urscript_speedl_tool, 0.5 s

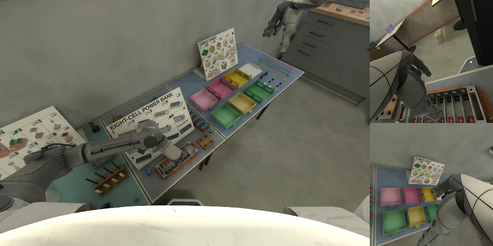R 301 232 498, 0 100 0, 1 0 100, 104, tips 9 -10 133, 25 112 135, 7 113 135, -11 113 131. L -55 713 236, 5 100 -5, -86 7 51, 54, tips 11 -2 134, 16 -97 136, 6 -47 80, -11 -43 71. Base. Camera 789, 0 82 57, 100 0 0

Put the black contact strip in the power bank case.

speedl(in_tool([0.001, -0.001, 0.000, 0.00, 0.00, 0.00]), a=5) # right
rq_move(0) # right
set_thumb([0.000, 0.000, 0.000]) # right
set_index([0.000, 0.000, 0.000]) # right
set_middle([0.000, 0.000, 0.000]) # right
set_ring([0.000, 0.000, 0.000]) # right
speedl(in_tool([-0.042, 0.012, 0.003, -0.08, -0.10, -1.70]), a=5) # left
rq_move(184) # left
set_thumb([0.005, -0.033, 0.001]) # left
set_index([0.000, 0.036, 0.000]) # left
set_middle([0.000, 0.000, 0.000]) # left
set_ring([0.000, 0.000, 0.000]) # left
set_base([0.000, 0.000, 0.000])
